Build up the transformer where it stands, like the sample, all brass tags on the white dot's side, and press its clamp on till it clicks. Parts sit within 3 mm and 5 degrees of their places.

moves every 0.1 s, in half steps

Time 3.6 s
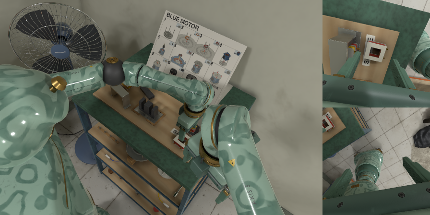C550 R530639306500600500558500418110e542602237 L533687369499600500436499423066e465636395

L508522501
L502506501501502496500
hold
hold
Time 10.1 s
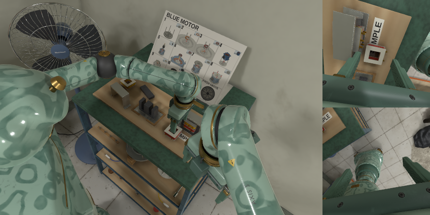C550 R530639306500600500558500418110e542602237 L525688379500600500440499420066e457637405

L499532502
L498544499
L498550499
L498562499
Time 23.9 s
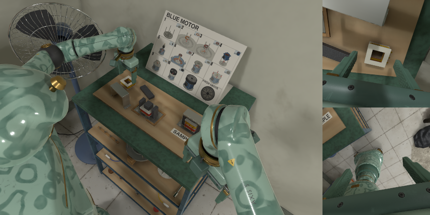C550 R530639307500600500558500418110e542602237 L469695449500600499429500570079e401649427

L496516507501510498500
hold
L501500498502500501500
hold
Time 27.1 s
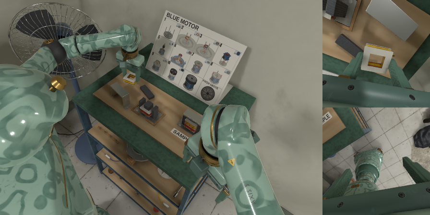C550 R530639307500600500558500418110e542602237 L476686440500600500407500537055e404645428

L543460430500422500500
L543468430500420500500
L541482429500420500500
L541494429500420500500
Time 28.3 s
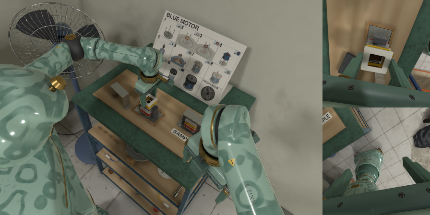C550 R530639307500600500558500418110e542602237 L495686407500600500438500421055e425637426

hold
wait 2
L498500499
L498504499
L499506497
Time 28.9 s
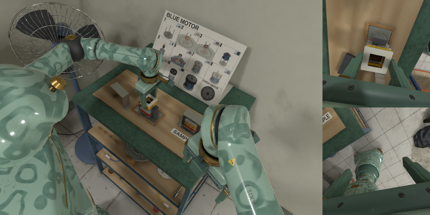C550 R530639307500600500558500418110e542602237 L495687407500600500438500421055e425637426

L499508497
L498508499
L500508500
L500510500
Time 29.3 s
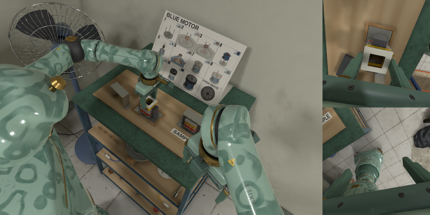C550 R530639307500600500558500418110e542602237 L495689407500600500438500421055e425639425

L500508500
L498506499
L498506499
L498508499
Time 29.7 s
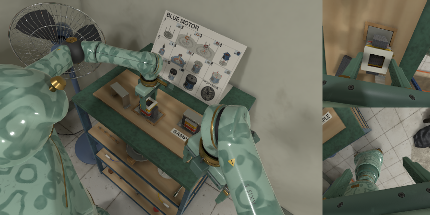C550 R530639307500600500558500418110e542602237 L495691407500600500438500422055e425640425

L500508500
L501508498
L499506497
L498504499
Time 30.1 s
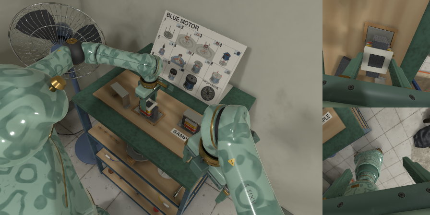C550 R530639307500600500558500418110e542602237 L495693407500600500438500421055e425641425

hold
hold
hold
L500502500500500500515
hold
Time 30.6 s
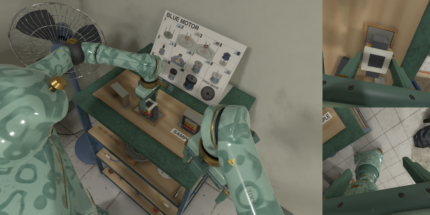C550 R530639306500600500558500418110e542602237 L495693407500600500438500421070e425641425

hold
L498498499
hold
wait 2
L500488500
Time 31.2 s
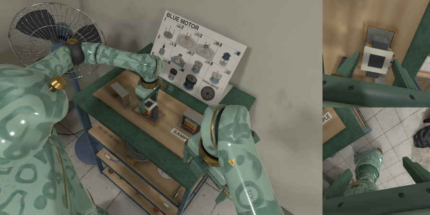C550 R530639307500600500558500418110e542602237 L495694407500600500438500421070e425641425

L500476500500500500484
L497470508500504500500
L497470522500508500500
L495476547500514500500
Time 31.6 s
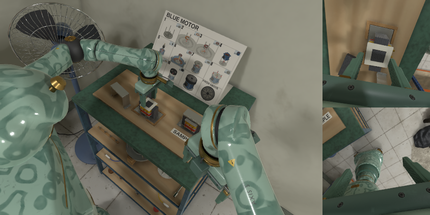C550 R530639306500600500558500418110e542602237 L495688409500600500436500423054e424638426

L492484567500520500500
L489498581500524500500
L488512585500524500500
L488532578500522500500
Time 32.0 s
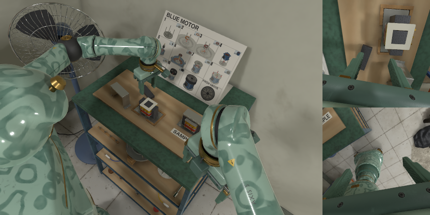C550 R530639306500600500558500418110e542602237 L493688426500600499424499435054e421639427

L491546564503520499500
L494548542503514499500
L497540522502508501500
L499522508
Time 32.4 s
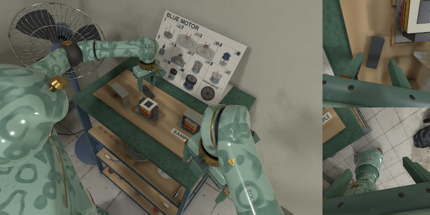C550 R530639307500600500558500418110e542602237 L492697436500600499417499444054e420645426

L499508502
hold
hold
L502512501
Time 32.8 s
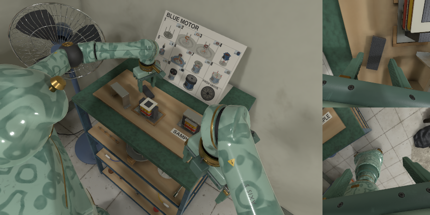C550 R530639307500600500558500418110e542602237 L492698436500600500417500444054e420645426

L504524501
L503528499
L501524498501500498488
L498516499
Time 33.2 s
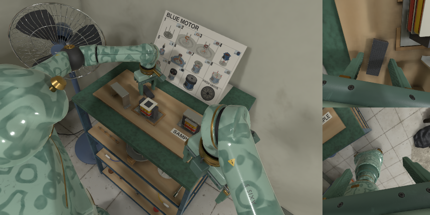C550 R530639307500600500558500418110e542602237 L493703436500600500417500444052e421648425

L498510499
L500504500
hold
hold
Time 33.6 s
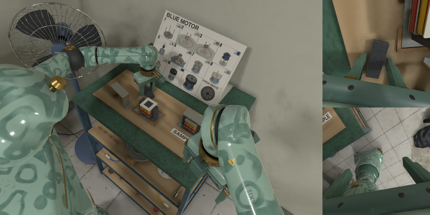C550 R530639307500600500558500418110e542602237 L493705436500600500417500444042e421649424

L498498499500500500460
L498498499500500500460
L500498500500500500471
hold
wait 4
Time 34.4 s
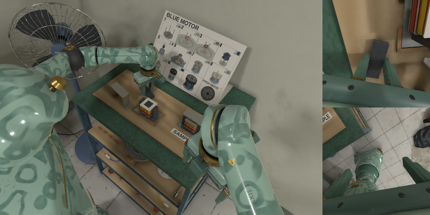C550 R530639307500600500558500418110e542602237 L493705436500600500417500444030e421649424

L498480499
L499458497
L500438494500498500500
L501428484500496500500
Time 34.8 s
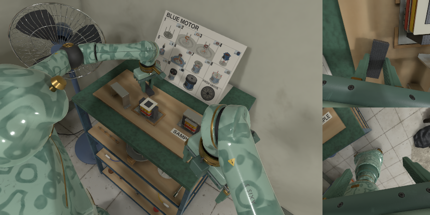C550 R530639307500600500558500418110e542602237 L493698436500600500418500443030e421645425

L505430461500488500500
L506440439500480500500
L507458418499476502500
L509476406497474501500
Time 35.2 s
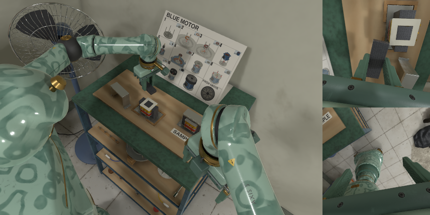C550 R530639307500600500558500418110e542602237 L494685424500600501425501433030e421638427

L508496410498474499500
L505508424500476500500
L503514448500484500500
L503514472
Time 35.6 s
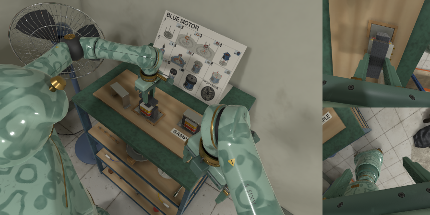C550 R530639306500600500558500418110e542602237 L495686408500600501437501422030e425637426

L502508488498498499500
L499502496
L498498499
hold
hold
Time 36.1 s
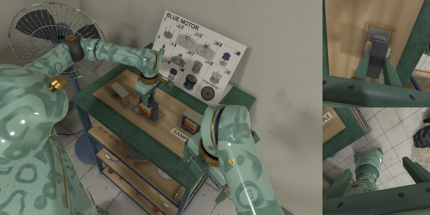C550 R530639307500600500558500418110e542602237 L495688407500600500438500422030e425638426

L498504499
L498510499
L498510499
L500506500
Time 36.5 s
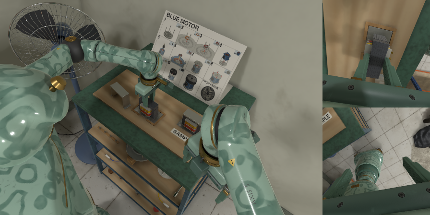C550 R530639307500600500558500418110e542602237 L495690407500600500438500422030e425639425

hold
hold
hold
L498500499500500500514
hold
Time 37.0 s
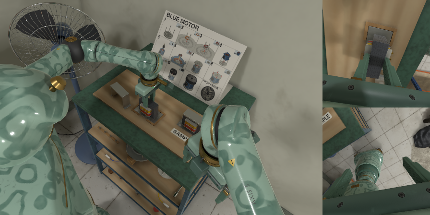C550 R530639307500600500558500418110e542602237 L495690407500600500438500422035e425639425

hold
hold
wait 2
L498488499
L498476499500500500516
